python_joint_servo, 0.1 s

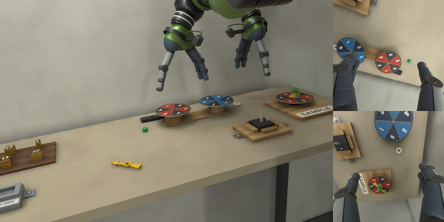R joints -21 39 39 15 -116 23, 567 -10 138, 0 0 -100, 100 0 0, 126, tips 0 -75 146, 12 74 147, -12 74 147. L joints -6 14 80 -39 -107 -76, 534 238 144, 0 0 -100, -26 97 0, 126, tips 0 75 145, 12 -74 147, -12 -74 147. Torso joints 845. Camera -224 502 352, 90 -25 -35, -30 -95 -9
right.servo_j([-0.363, 0.682, 0.685, 0.255, -2.019, 0.396])
right.gripper.move(0.126)
right.move_thumb(0.000, -0.075, 0.146)
right.move_index(0.012, 0.074, 0.147)
right.move_middle(-0.012, 0.074, 0.147)
left.servo_j([-0.111, 0.243, 1.401, -0.677, -1.860, -1.325])
left.gripper.move(0.126)
left.move_thumb(0.000, 0.075, 0.145)
left.move_index(0.012, -0.074, 0.147)
left.move_middle(-0.012, -0.074, 0.147)
torso.move(0.845)

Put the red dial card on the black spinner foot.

right.servo_j([-0.363, 0.686, 0.674, 0.254, -2.013, 0.395])
left.servo_j([-0.111, 0.242, 1.400, -0.677, -1.859, -1.324])
